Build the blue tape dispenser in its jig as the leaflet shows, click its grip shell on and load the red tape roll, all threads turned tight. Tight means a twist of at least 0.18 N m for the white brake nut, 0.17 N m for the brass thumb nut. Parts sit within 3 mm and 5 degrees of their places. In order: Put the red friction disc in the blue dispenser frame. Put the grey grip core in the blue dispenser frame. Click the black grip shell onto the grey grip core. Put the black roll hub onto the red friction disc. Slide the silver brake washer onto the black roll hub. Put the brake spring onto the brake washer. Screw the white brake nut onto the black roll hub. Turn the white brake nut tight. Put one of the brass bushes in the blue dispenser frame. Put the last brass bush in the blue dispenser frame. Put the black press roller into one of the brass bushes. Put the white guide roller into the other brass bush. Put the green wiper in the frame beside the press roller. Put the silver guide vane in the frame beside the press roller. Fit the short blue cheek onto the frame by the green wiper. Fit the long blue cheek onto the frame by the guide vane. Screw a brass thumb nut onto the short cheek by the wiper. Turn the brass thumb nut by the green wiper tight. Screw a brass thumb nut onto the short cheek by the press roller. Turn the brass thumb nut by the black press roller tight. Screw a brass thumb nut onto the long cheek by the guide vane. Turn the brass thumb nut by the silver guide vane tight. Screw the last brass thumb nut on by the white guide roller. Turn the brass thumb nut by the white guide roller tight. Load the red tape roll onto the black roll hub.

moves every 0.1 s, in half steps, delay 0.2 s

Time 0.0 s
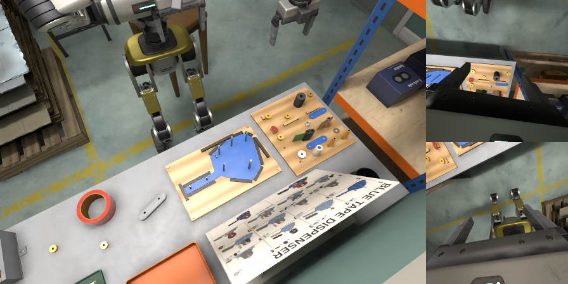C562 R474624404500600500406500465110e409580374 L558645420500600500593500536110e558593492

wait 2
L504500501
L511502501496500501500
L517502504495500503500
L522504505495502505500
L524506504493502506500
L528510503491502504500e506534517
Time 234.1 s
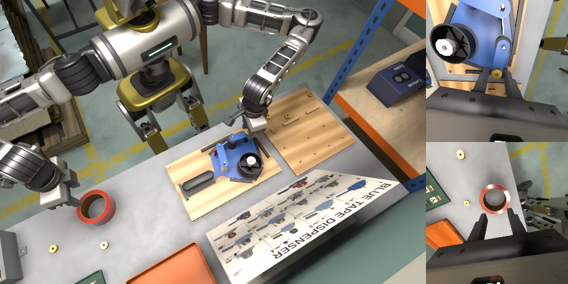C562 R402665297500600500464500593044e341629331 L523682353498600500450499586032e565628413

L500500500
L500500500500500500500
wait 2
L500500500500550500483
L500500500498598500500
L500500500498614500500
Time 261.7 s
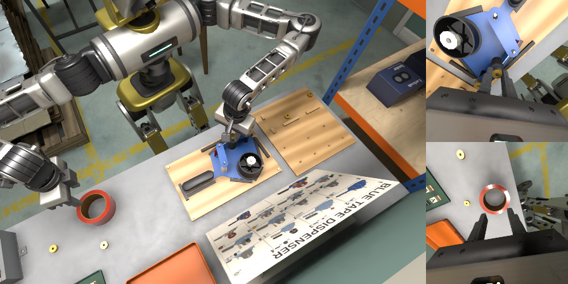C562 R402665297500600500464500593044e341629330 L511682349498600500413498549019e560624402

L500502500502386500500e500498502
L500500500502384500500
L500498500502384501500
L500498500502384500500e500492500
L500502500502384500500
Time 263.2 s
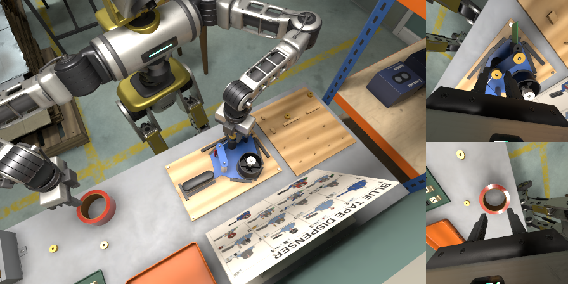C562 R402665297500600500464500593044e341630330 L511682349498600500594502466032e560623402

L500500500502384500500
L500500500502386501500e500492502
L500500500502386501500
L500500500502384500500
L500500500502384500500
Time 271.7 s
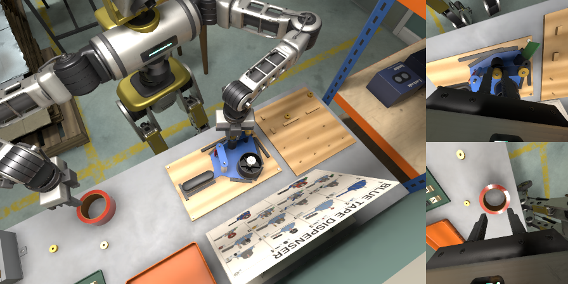C562 R402665297500600500464500593044e341629331 L510682349498600500600502492020e560624402

L500500500498616500500e500498500
L500500500498616500500
L500500500498614500500
L500500500498614500500
L500500502498616500500e500498502
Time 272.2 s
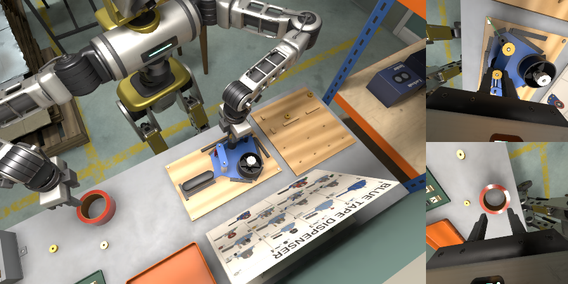C562 R402665297500600500464500593044e341629331 L510682349498600500527501404019e560624402

L500500502498616500500
L500500500498616500500
L500500500498616500500e500500498
L500500500498614500500
L500500502498614500500
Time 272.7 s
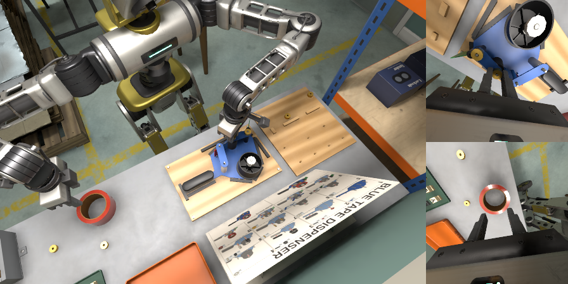C562 R402665297500600500464500593044e341629330 L510682349498600500426499433019e560624402

L500500502498616500500
L500500502498616500500e500496502
Re501508498 L500500502498608500500
L500500502500566500500
L500500502500522500500
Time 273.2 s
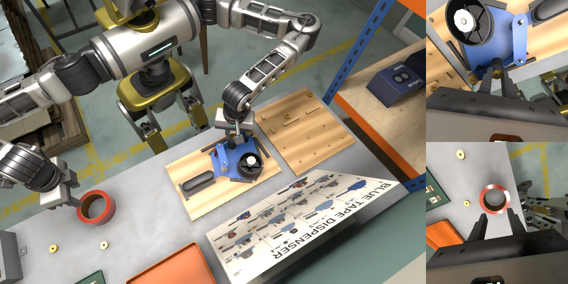C562 R402665297500600500464500593044e341629331 L510682349498600500406499535019e560624402

hold
hold
L500500502502454501513
L500500502502408501500e500496500
L500500500502392500500
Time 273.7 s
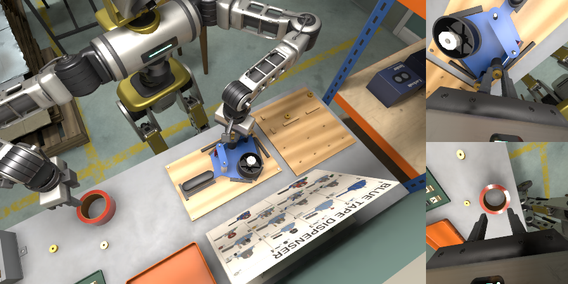C562 R402665297500600500464500593044e341630330 L510682349498600500413499549019e560625402

L500500498502392500500
L500500498502392500500e500500502
L500500500502392500500
L500500500502392500500
L500498500502392500500e500494500
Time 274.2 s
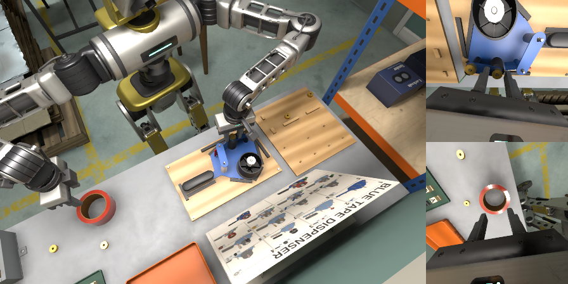C562 R402665297500600500464500593044e341629331 L511682349498600500408498460032e560624402

L500500500502392500500
L500500500502392500500
L500500500502392501500e500500500
L500500500502394501500
L500500500502394500500
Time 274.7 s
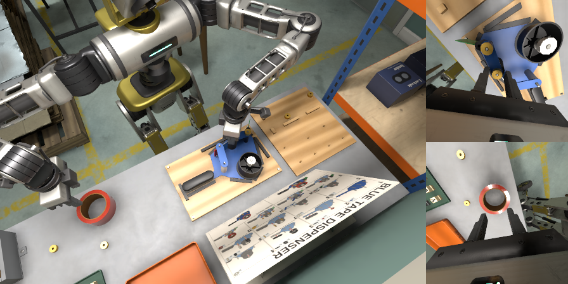C562 R402665297500600500464500593044e341629330 L511682349498600500498500400032e560624402

L500500500502392500500e500496500
Re503506497 L500500500502392500500
L500500500502392500500
L500500500502392501500e500494502
L500500500502392501500
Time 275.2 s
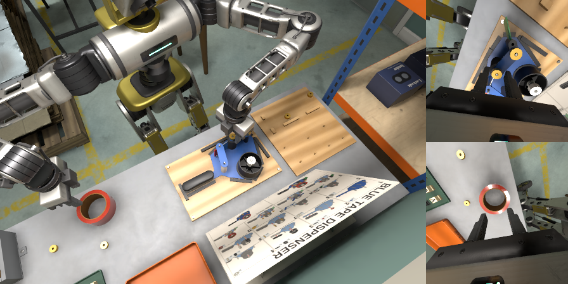C562 R402665297500600500464500593044e341630330 L511682349498600500585501447032e560624402

L500500500502392500500
L500500500502392500500
L500500500502392500500
L500500500502392500500
L500500500502394501500e500496500
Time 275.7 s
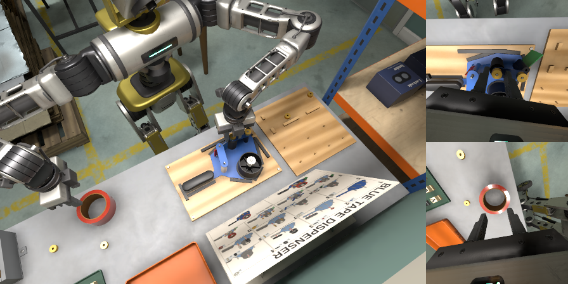C562 R402665297500600500464500593044e341630330 L510682349498600500593502536032e560623402

L500500500502394501500
L500502500502392500500
L500502500502398500500e500496500
L500498500500438500500
L500498500500480500500
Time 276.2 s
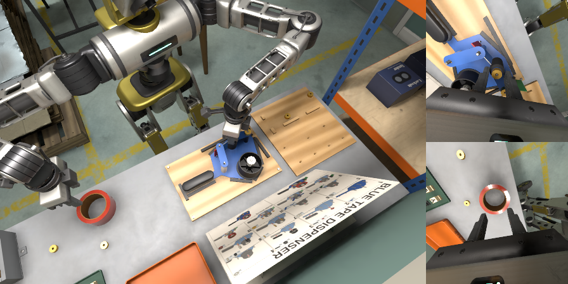C562 R402665297500600500464500593044e341629331 L511683349498600500507500600032e560623402

L500500500
hold
L500500500500508500467
L500500500500546500500
L500500500498588500500
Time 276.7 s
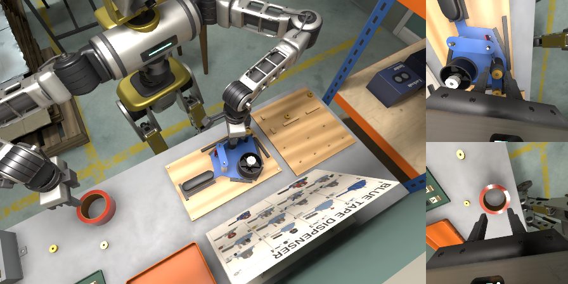C562 R402665297500600500464500593044e341629331 L511682349498600500490500599030e560622402

L500500500498606500500
L500500502498608500500
L500500502498610500500e500496502
L500500502498610499500
L500500502498608500500
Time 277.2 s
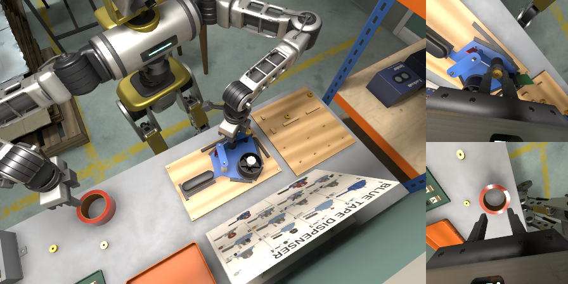C562 R402665297500600500464500593044e341629331 L511682349498600500569502573020e560623402

L500500502498608500500
L500500502498610500500
L500500502498610500500e498496499
Re500500500 L500500502500608498500
L500500502500608498500
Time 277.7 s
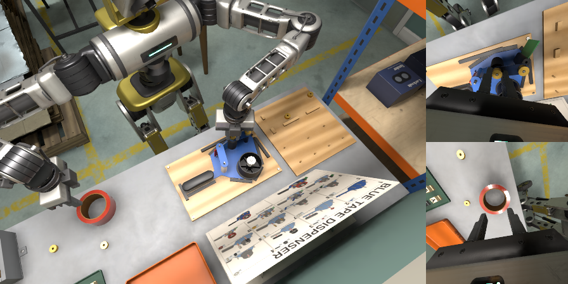C562 R402665297500600500464500593044e341630330 L510682349498600500597502476020e560623402

L500500502498610500500
L500500502498610500500
L502500501498610500500
L502500501498610500500
L502498501498608499500e497496497
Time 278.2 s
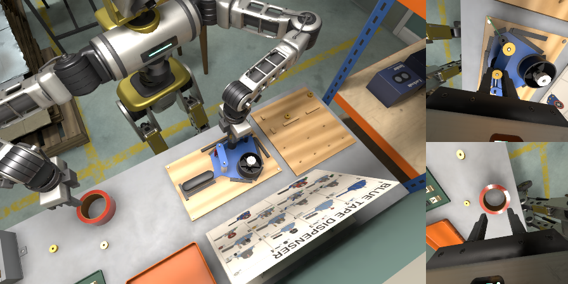C562 R402665297500600500464500593044e341630330 L510682349498600500528500404020e560624402

L502498501498608499500
L502498500498610499500
L502498500498610499500
L500500502498610500500
Re498500500 L500500502500602500500e500496500
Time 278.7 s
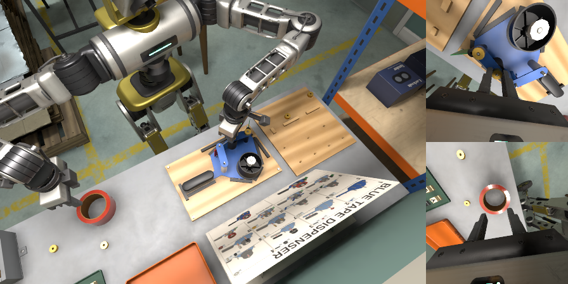C562 R402665297500600500464500593044e341629331 L511682349498600500440499420021e560624402

L500500502500564500500
L500500502500526500500
hold
hold
L502500500500544498500
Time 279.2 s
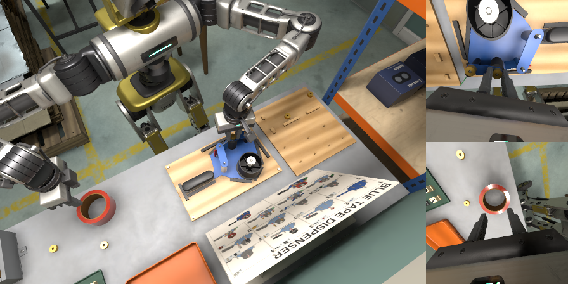C562 R402665297500600500464500593044e341629331 L510682349498600500402498478020e560624402

L502500500498580499500
L500500500498558500500
L500500500500520500500
hold
hold
